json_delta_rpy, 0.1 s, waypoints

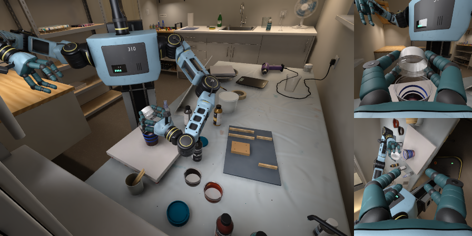R 297 -259 375, 12 69 -71, -12 -70 -70, 48, tips 18 -32 131, 19 32 131, -19 32 131, -19 -32 131. L 348 75 216, -77 -60 22, -61 79 0, 45, tips 19 30 131, 19 -32 131, -19 -33 131, -19 32 131. Base. Camera 961 136 602, -82 8 -57, 14 99 -6

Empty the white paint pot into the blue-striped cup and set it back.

{"right": {"position": {"x": 0.0, "y": -0.4, "z": -0.1}, "ring": {"ring_x": 0.0, "ring_y": -0.6, "ring_z": -0.2}}, "left": {"grip": 0.28, "thumb": {"thumb_x": 0.0, "thumb_y": -6.0, "thumb_z": -0.8}, "index": {"index_x": 0.0, "index_y": 10.6, "index_z": -1.9}, "middle": {"middle_x": 0.0, "middle_y": 10.5, "middle_z": -1.3}, "ring": {"ring_x": 0.0, "ring_y": -10.0, "ring_z": -1.3}}, "base": {"forward": -0.3, "left": -0.1, "turn_left": 0.0}}
